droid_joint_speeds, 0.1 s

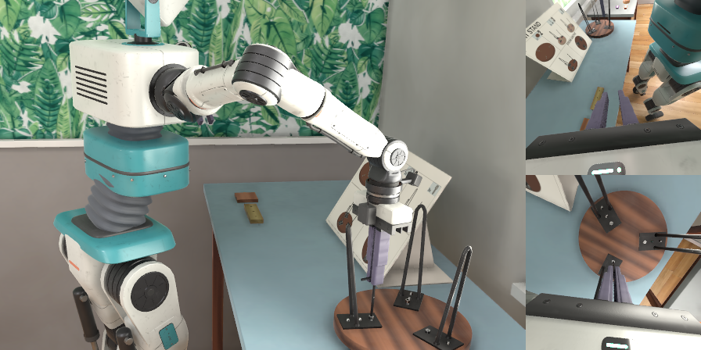R joints 36 111 -69 99 -76 59 1, 246 -612 125, 0 0 -100, -23 -97 0, 4. L joints 80 73 -75 106 130 -78 111, 386 205 288, -13 -70 -71, -98 18 0, 24. Torso joints 391. Base. Camera -637 -1308 666, 61 74 -29, 77 -63 3

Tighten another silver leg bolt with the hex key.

[-0.22, 0.04, 0.12, 0.00, 0.10, -0.10, 2.12, 1.00, 0.00, 0.00, 0.00, 0.00, 0.00, 0.00, 0.00, 0.81, 0.000, 0.000, 0.000, 0.00]
